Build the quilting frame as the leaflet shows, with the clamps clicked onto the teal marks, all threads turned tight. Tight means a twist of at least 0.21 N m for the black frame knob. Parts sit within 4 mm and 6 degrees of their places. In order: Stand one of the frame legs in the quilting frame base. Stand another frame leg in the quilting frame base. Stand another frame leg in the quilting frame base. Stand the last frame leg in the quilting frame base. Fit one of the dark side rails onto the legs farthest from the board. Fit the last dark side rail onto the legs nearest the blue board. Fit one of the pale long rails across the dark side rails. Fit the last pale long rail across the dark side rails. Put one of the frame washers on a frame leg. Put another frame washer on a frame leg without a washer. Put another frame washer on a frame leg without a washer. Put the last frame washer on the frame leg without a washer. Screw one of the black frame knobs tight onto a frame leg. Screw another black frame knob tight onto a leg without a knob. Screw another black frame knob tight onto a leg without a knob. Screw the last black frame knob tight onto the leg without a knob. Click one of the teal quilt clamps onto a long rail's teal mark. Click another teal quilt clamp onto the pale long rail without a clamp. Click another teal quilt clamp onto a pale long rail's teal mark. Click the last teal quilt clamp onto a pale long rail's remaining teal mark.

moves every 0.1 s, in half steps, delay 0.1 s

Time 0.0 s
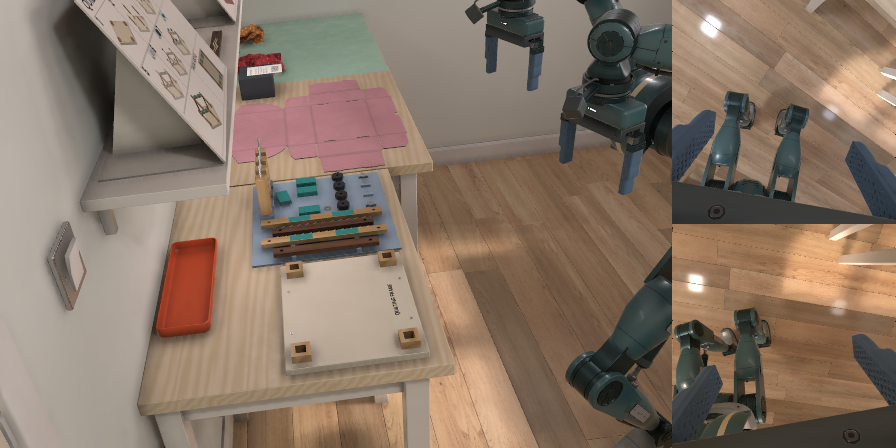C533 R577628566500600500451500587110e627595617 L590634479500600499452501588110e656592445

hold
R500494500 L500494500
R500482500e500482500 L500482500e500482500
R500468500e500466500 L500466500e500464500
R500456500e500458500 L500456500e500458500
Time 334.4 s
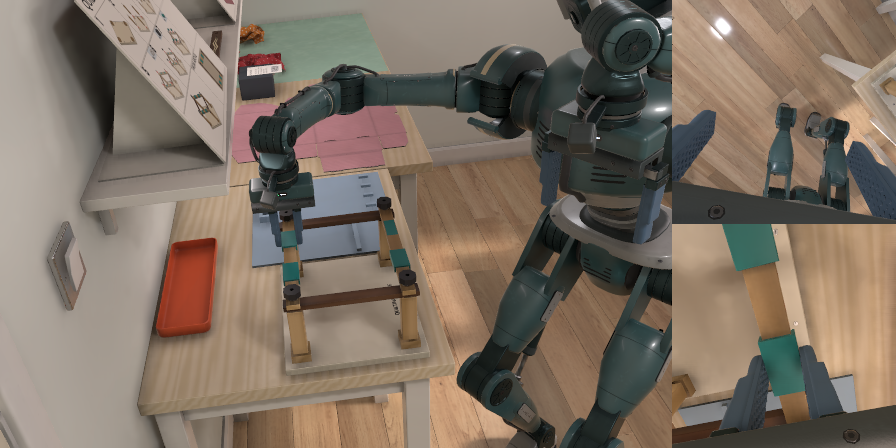C533 R466674505500600499401500488027e494629575 L568613417501600500435501576110e640578424

R500518500
R500522500502500499500
R500526500
R500532500
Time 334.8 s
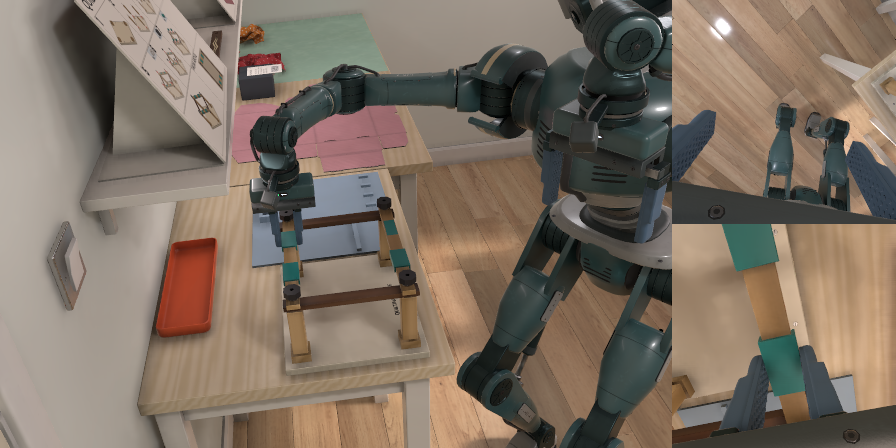C533 R466674505499600499401499489027e494629575 L568613417501600500435501576110e640578424

R500534500
R497502499
hold
hold
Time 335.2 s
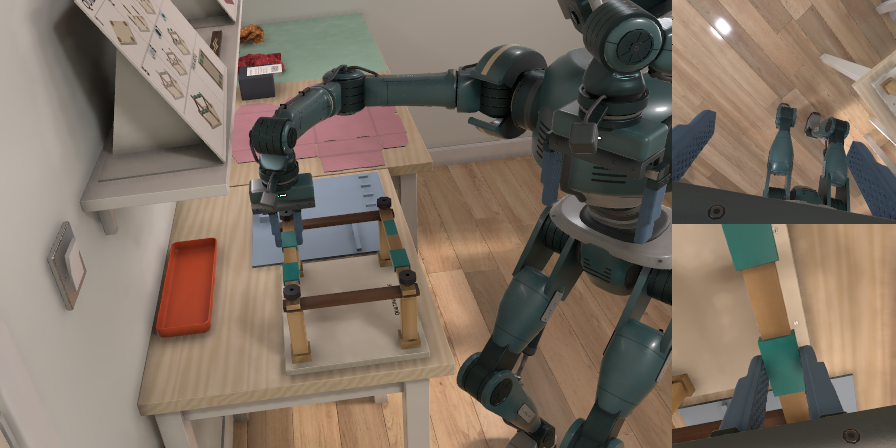C533 R466674505500600500401500488027e494629575 L568613417501600500435501576110e640578424

hold
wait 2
R500500500
hold
hold
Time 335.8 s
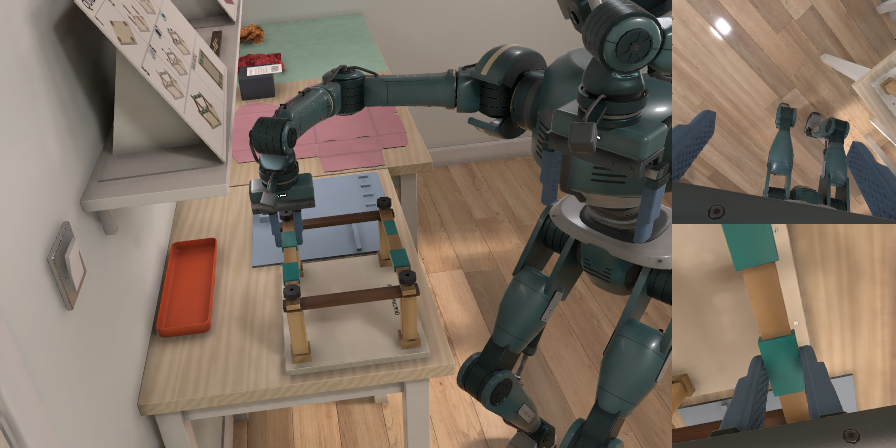C533 R466674505500600500401500488027e494629575 L568613417501600500435501576110e640578424

hold
R500500500500500500533
hold
hold
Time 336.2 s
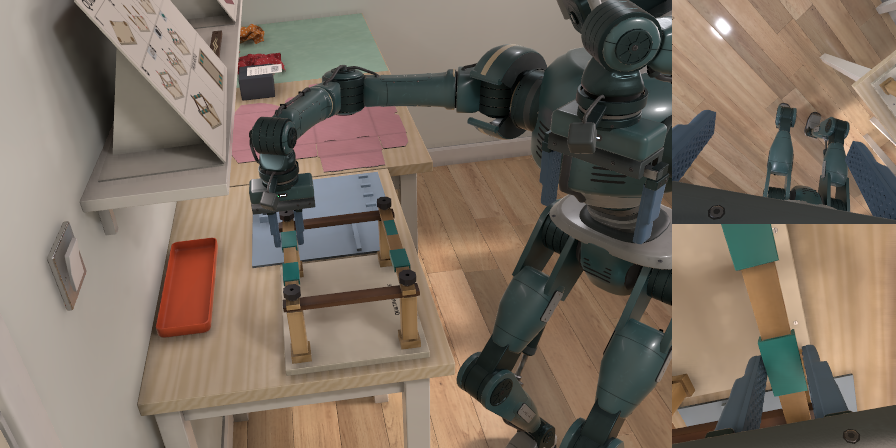C533 R466674505500600500401500488040e494629575 L568613417501600500435501576110e640578424

hold
hold
hold
hold
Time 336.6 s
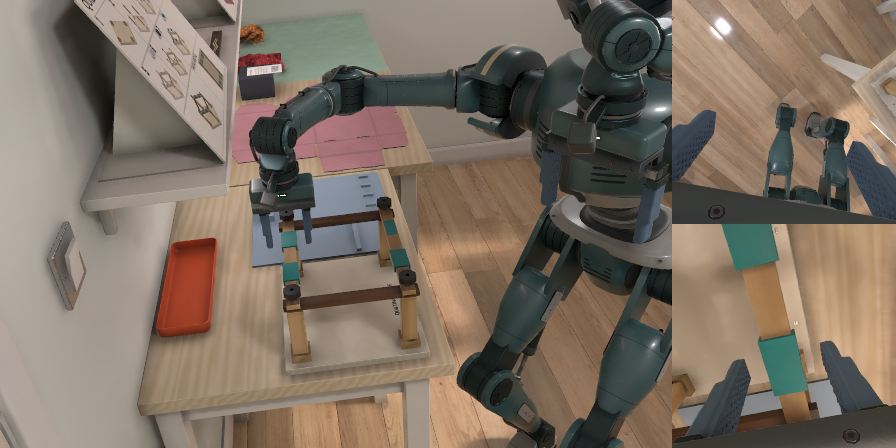C533 R466674505500600500401500488060e494629575 L568613417501600500435501576110e640578424

hold
R500496500
R498472501
R498454510500504500500
R494472543500518500500
R491502578500532500500
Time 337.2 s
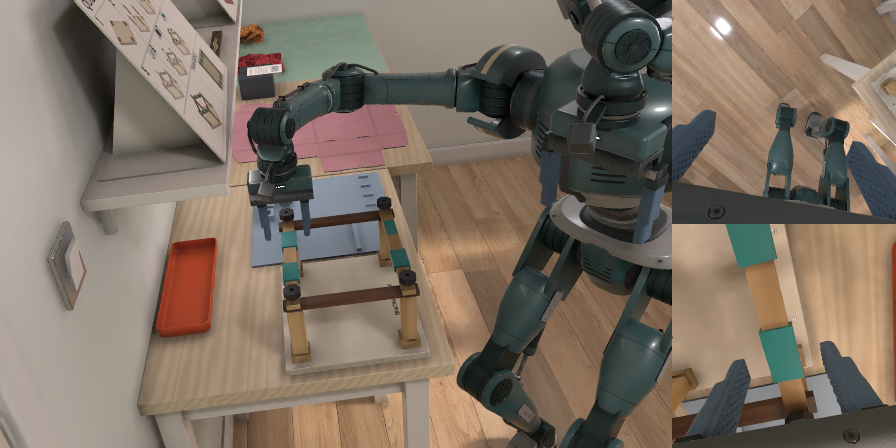C533 R466668507499600500400499491060e494627578 L568613417501600500435501576110e640578424

R489524596500540500500
R487532602500542500500
R487532602500542500500
R489532601500542500500
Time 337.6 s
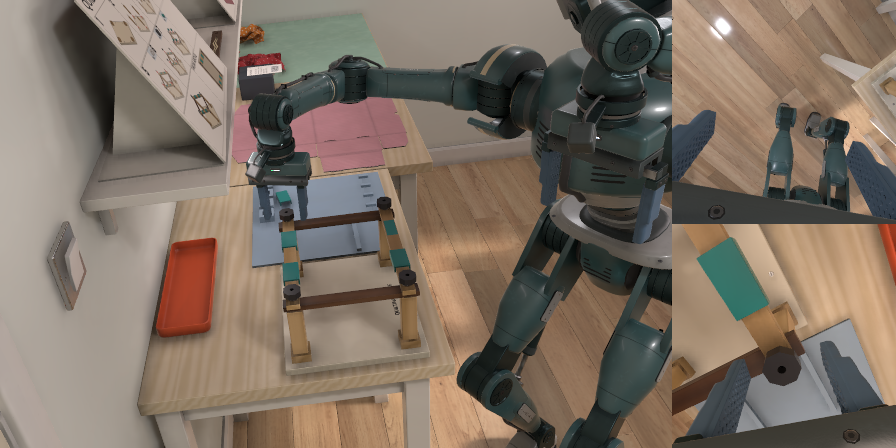C533 R463673528499600500402499522060e499631596 L568613417501600500435501576110e640578424

R489534601500542500500
R487534602500542500500
R487532602500542500500
R489532603500542500500
